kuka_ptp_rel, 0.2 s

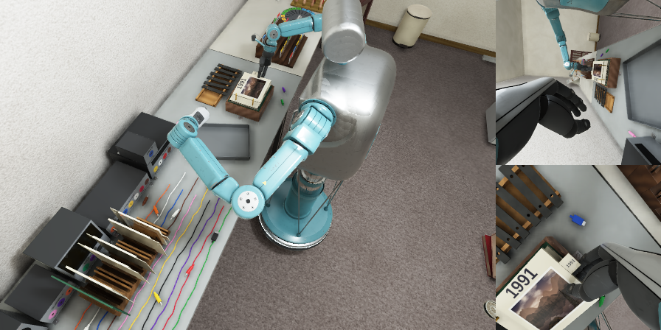R joints 69 63 -80 95 94 -68 111, 453 -278 105, -8 82 -57, 6 -57 -82, 13, tips 16 33 124, 24 61 125, 6 61 125. L joints 30 71 -13 108 123 -62 -99, 469 288 301, 61 -33 -72, 26 94 -21, 15, tips 15 -32 124, 23 -62 126, 6 -62 126. Torso joints 327. Base. Camera -7 870 1110, 21 -51 -83, -89 -46 5

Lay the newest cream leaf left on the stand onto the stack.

R: PTP_REL {A1 -0.27, A2 0.83, A3 0.39, A4 -1.21, A5 0.83, A6 -0.30, A7 -2.18}
R: GRIP(12.9)
